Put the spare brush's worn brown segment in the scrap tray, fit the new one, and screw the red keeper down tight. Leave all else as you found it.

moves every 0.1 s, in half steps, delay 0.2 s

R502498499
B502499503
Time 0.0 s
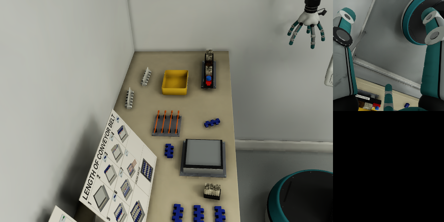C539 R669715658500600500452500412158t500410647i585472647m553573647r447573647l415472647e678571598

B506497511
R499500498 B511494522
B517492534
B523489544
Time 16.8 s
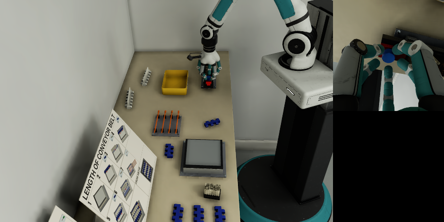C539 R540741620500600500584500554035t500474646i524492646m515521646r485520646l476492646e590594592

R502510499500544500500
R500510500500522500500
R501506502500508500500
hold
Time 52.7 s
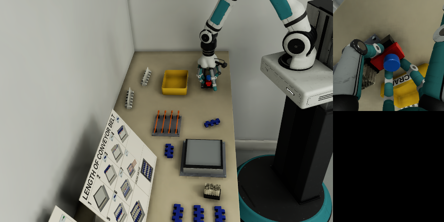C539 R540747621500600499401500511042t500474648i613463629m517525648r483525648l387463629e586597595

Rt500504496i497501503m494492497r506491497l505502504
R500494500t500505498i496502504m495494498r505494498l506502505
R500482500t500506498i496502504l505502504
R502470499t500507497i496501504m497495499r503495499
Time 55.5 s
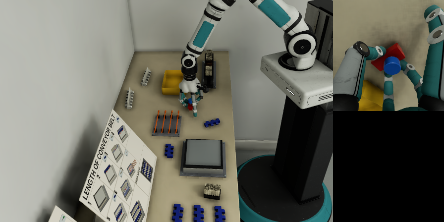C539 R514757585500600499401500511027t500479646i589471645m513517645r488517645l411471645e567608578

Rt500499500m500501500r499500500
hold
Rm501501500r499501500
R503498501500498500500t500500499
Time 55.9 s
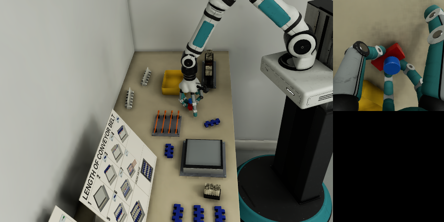C539 R514757585500600499401500511029t500477646i589471645m513518646r487518646l411471645e567607578

R503488501t500498500i502499499m502502500r499502500l498499499
R501474502t500494500i506498497m505505500r496505500l494498497
R501452502t500490500i514495492m507508500r494508500l487496492
R503436501t500488500i516495490m507510501r492510501l484495489
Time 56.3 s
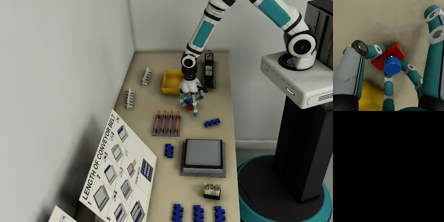C539 R514756585500600500401500510032t500475646i590471644m514520646r486520646l410471645e569606578

R502430499t500490500m506509501r493509501l485495489
R502432503500502500500i509497493l489496492
R512436521i507498495r498503500l493498495
R523446542i505498496l496499496
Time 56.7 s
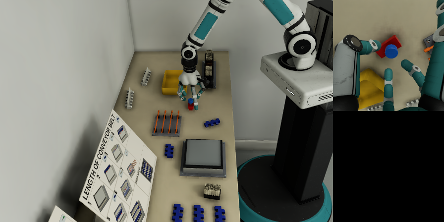C539 R514743585500600500401500510058t500463646i605466635m521530646r478530647l393466634e578599577

R537468567i504499497
R547488584i502499498
R551498594l496498496
R552500595l496498496
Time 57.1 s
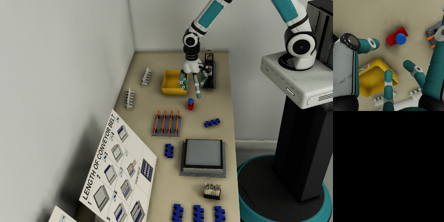C539 R520734596499600499401500511062t500461646i612464630m523532647r477531647l390465632e586594582

R552500595i501500499
R551498594
R551498594i503499497
R551502591
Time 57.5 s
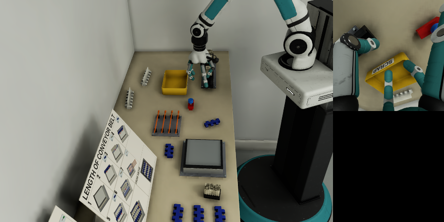C539 R530734616499600499401500511062t500461646i611464631m523532647r477531647l389464631e590593590

R545512581
R535524563
R519536535
R508542512
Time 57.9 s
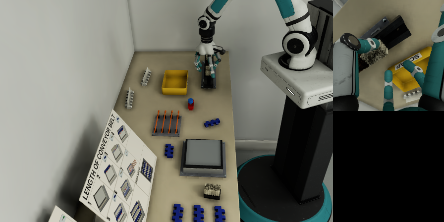C539 R540736635499600499401499511062t500461646i612464630m523532647r477531647l389464631e592595598

R503538501
R502528499
R501514497
R501504497
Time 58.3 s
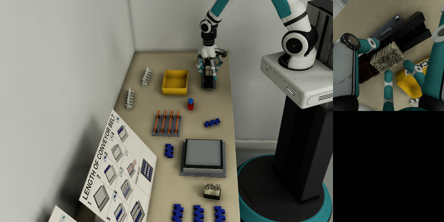C539 R541743638500600499401500511062t500461646i612464630m523532647r477531647l389464631e589598601

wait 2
Rt500501500i501500499m499499500r501499500
Rt500505500m497496500r503496500
Rt500508500m495493500r505493500
Rt500510500m494491500r506491500
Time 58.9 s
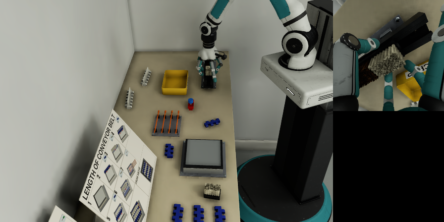C539 R541745638500600500401500511061t500462646i612464630m522531647r477531647l389464631e588599602

Rt500511500m493490500r507490500
Rt500511500m493490500r507490500
Rt500504500m498497500r502497500l498500498
Rt500505497i501500499m498496497r502496497l499500499
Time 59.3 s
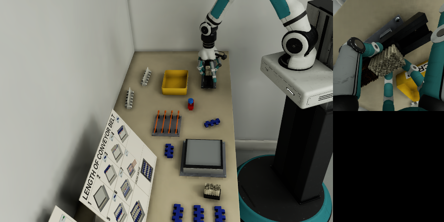C539 R541745638500600500401500511038t500473647i611464631m516522647r484522647l389464631e588599602

Rt500514492i498500502m494490493r506490493l502501502
Rt500521487i495501504m491485490r509485490l505501504
Rt500520488i493502505l506502505
R501498490t500520489i493502505m493483491r507483491l507502505
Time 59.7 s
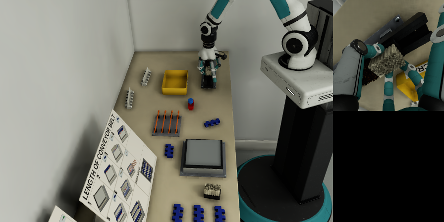C539 R541745638500600500401500511033t500475646i609465633m513521646r487521646l391465633e588599602

R499498477i494502505m495483492r505482492l506502505
R495498457i494502504m496482492l506502504
R494498441i494502504r504482492l506502504
R494498430
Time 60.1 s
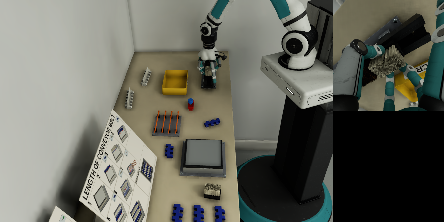C539 R541745635499600500401499511032t500476645i602467638m511521646r489521646l398467638e587598600

R492498426i496502502m498481491r503481491l504501502
R492498426
R493498428i496501502r502481491l503501502
R492498431i496501502m499481491r501481491l504501502
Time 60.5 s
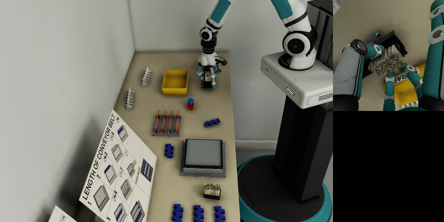C539 R539745620500600500401500511032t500475646i595469642m511521646r489521646l404469642e587596593

R494496434
R498496443i496501502m500481492r500481492l501501501
R504496452m500481492l501501500
R507496467
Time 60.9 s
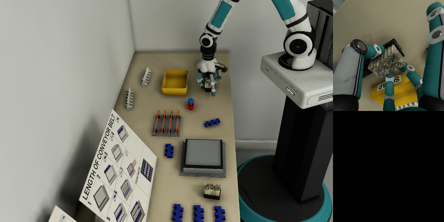C539 R538745605500600500401500511030t500475646i591470644m511519645r488519645l408470644e586594586

R507496478
R517496474m501483493r499484493l502501501
R527496461
R536502442
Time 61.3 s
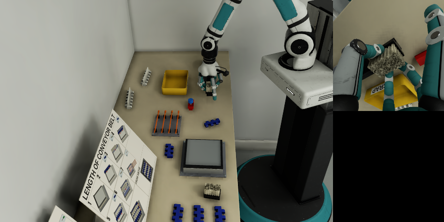C539 R539745598500600500401500511030t500474646i589471645m512518645r488518645l409471644e588593583

R541512432t500522488m502484494r498484494l501500500
R532528447
R518540473
R506540491
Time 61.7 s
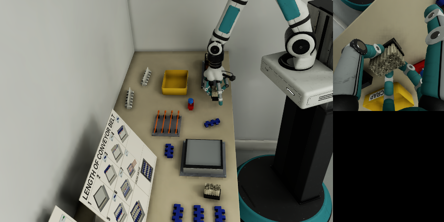C539 R546746586500600500401500511030t500474646i589471645m512518645r488518645l411471645e588592578

R502530499m502484494r497484494
R503514501
hold
R503500501m503484494r497484494
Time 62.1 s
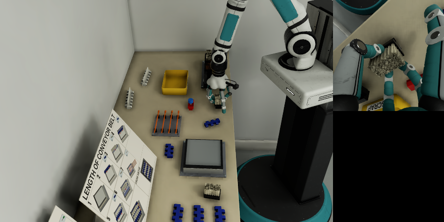C539 R548754584500600500401500511030t500474646i589471645m513518645r488518645l411471645e582596578

hold
Rt500518491m499490496r501490496
Rt500506498m501496499r499496499
R501500502500498500500t500499500m500501500r500501500
hold
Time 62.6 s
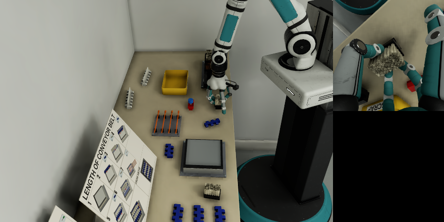C539 R548754584500600500401500511031t500473647i589471645m513518645r487518645l411471645e582596578

R501500502500500500500t500500499m501501500r499501500
Rt500500499
R501498502t500498499i502500499m503503500r497503500l498499499
R501486502t500494500i509497495m507508501r493508501l491497495
R500472500t500490500i513496492m509512501r491511501l487496492
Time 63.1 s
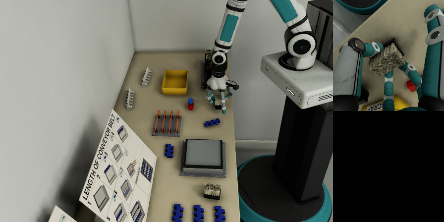C539 R548754584500600500401500511035t500470646i589471645m513520645r487519645l411471645e582596578

R502452499i516495490r492510501l487496492
R503436501t500496500i513496491r495506501l486495490
R502426506i511497492m502503501r498503501l489496492
R502430518i506498495l494498496
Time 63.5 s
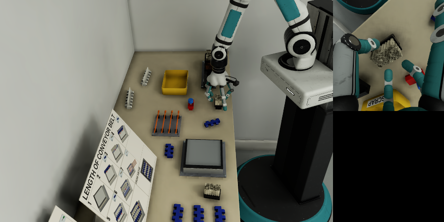C539 R548745584499600500401499511060t500461646i606465635m522531646r478530646l397466636e592590577

R500450550l496499497
R496474584i502499498l497499498
R494492605i502499498
R491498612
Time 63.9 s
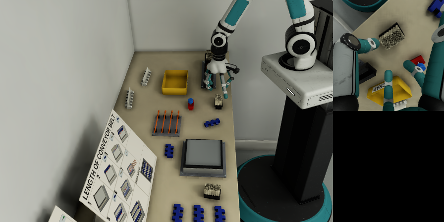C539 R548734591499600500401499511062t500461647i611464631m523532647r477531647l390464631e602586577

R494500613
R495500612
R495500612
R494500613
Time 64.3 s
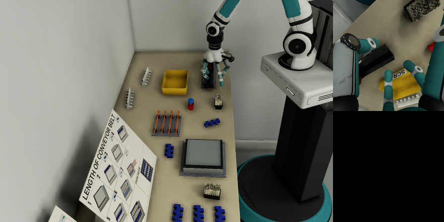C539 R546734617500600499401500511062t500461647i613463629m523532647r477531647l387463629e598589588

R495500612
R494502610
R495510597
R496520580
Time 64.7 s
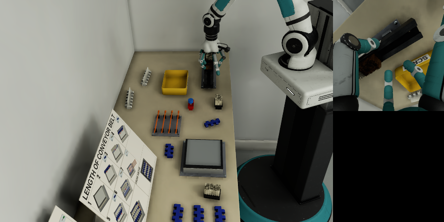C539 R544734641500600499401500511062t500461647i613463629m523532647r477531647l388463629e595594599

R498534547
R499544517
R500540500
R501530497
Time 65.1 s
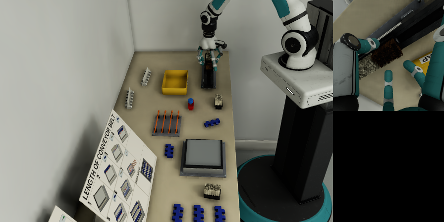C539 R543741653500600499401500511062t500461647i613463629m523532647r477531647l387463629e590600608

R502516499
R502504499
hold
hold
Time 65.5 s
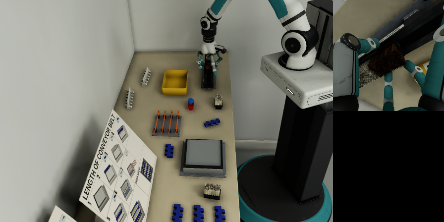C539 R543745653500600500401500511062t500461647i613463629m523532647r477531647l388463629e588602609

hold
Rt500502500m499498500r501498500
Rt500505500m497495500r503496500
Rt500508500m495493500r505493500
Rt500510500m494491500r506491500
Rt500511500m493491500r507490500
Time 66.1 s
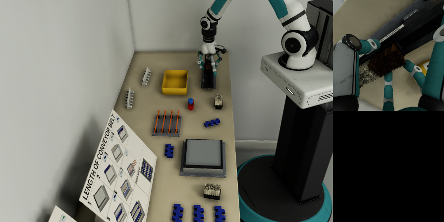C539 R543745653500600500401500511053t500466647i613463629m520528647r480528647l388463629e588602609

Rt500511500m493490500r507490500
Rt500503499m499498499r502498499
Rt500508495i498501502m496494496r504494496l502501501
Rt500516490i495502505m493489492r507488492l504502504
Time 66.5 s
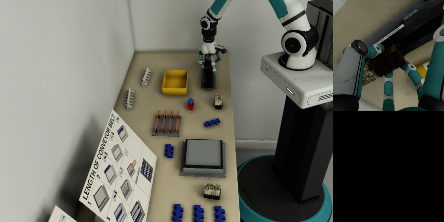C539 R543745653500600500401500511035t500474648i613463629m514521648r486521648l388463629e588602609

Rt500520488i493502506m491486491r509485490l506502505
R502498496i493502506m493485492r507485491l506502505
R500498486t500520489i494502505m494484492r506483491l506502505
R497498471i494502505m496483492r504482492l506502505
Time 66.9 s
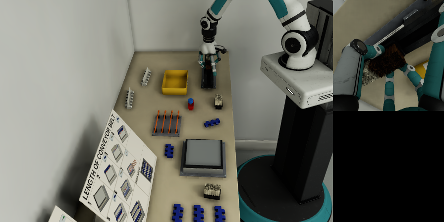C539 R543745653499600500401500511032t500475645i607465634m511521645r489521645l393465634e588602609

R495498446i494502504l506502504
R493498425t500519490m497482492r503482492l506502504
R492498416
R491498415i496502503m498482492r502481491l505502503
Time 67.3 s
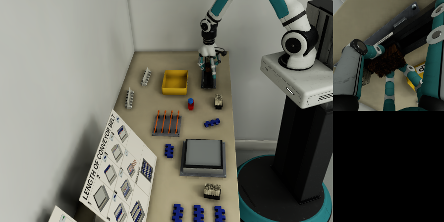C539 R542745643499600500401499511032t500475645i600468640m511521645r489521646l400468640e588600604

R491498415t500520489i494502503l505502503
R491498415i495502503m499481492r501481491l505501503
R490498417
R490496417i497501501m500481492l503501501
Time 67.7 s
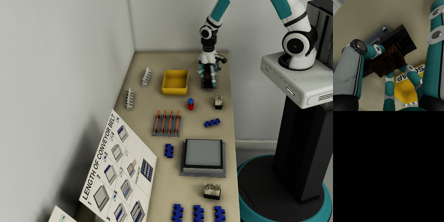C539 R540745627499600500401499511032t500475646i595469643m511521645r489520646l405469642e587597598

R492496419m501481493r500481492
R492494426
R482482447i497501501m501482492r500481492l503501501
R468468473
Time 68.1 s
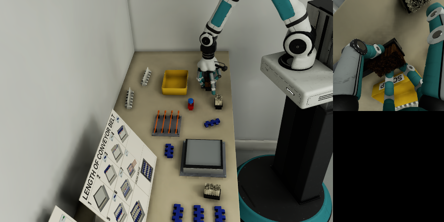C539 R538745607499600500401499511032t500475646i591471644m512520646r488520646l409471644e586595588

R448464506
R432468531
R416482547m500482492r499483493
R409496551
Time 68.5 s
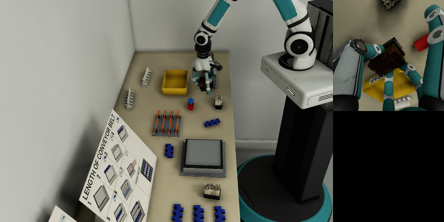C539 R527738607500600500401500511032t500474646i589471645m513520646r488519645l411471645e586595586

R407504552
R409504551
R416502547m501481492r498483493
R427500542
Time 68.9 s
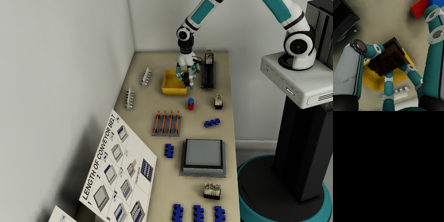C539 R507739617500600499401500511032t500474646i589471645m513520646r488519645l411471645e574604591

R448500530
R471500517
R487498506
hold
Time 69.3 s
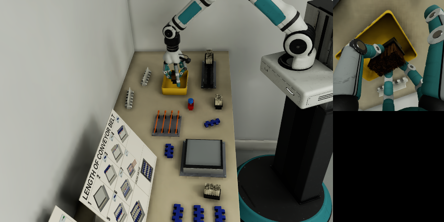C539 R495739624500600499401500511032t500474646i589471645m514519646r487518645l411471645e568611595

hold
Rm501482492r498483493
hold
R502506499
R502518499
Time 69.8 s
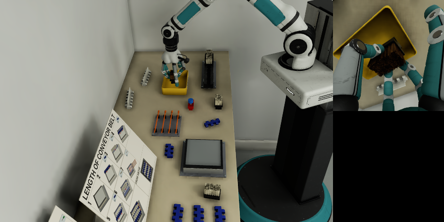C539 R494739624500600500401500511033t500474646i589471645m515519646r486518645l411471645e567612595

R503534501
R503544501
R502544499
R502538499m500481492r498484494
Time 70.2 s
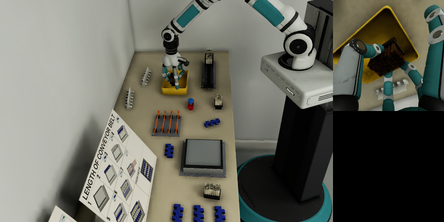C539 R494746624500600500401500511033t500474646i589471645m515519646r486518645l411471645e565615596

R502526499
R504516499
hold
R502500499
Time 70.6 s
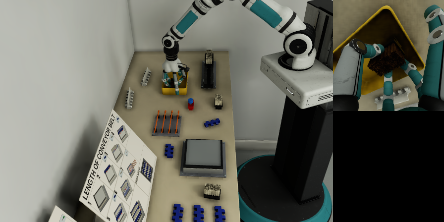C539 R494753624500600500401500511033t500474646i589471645m516519646r486518646l411471645e562619597

R502500499
hold
Rt500517492m495488494r503490496
Rt500506498m499495498r500496499
Rt500499500m501500500r499500500
Rm501501500r499500500
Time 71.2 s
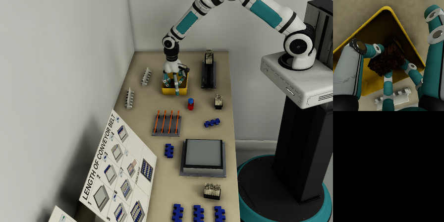C539 R494753624500600500401500511033t500474646i589471645m516519646r486518646l411471645e562619597

Rt500500499r499501500
Rt500500499m501501500
R503496501t500498499i502499499m502503500r497504500l498499499
R503486501t500493500i509497496m504507500r493509501l491497495
